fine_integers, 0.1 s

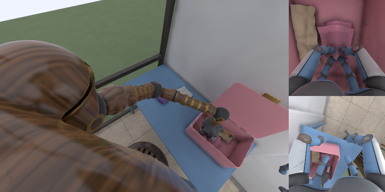R 397 -580 1069, 0 0 -100, -71 71 0, 90, tips 0 -55 179, 54 0 179, 0 54 179, -54 0 179. L 518 -264 846, -6 -24 -97, -84 -51 18, 20, tips 0 22 178, 20 0 177, -1 -18 175, -15 -2 175. Base. Head 35 58. Camera 92 34 1687, 43 31 -85, 57 -82 0
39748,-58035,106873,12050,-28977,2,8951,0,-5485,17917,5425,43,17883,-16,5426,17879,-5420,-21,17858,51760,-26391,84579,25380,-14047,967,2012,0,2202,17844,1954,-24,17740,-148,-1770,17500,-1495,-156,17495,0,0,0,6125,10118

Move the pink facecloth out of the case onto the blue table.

39746,-58024,106873,12051,-28982,4,8936,0,-5483,17923,5458,43,17890,-16,5464,17887,-5458,-21,17866,51640,-26937,85705,25072,-13878,1112,519,0,646,16964,-41,-35,16538,47,-285,16622,-116,-48,16622,-2,-4,0,6107,10119
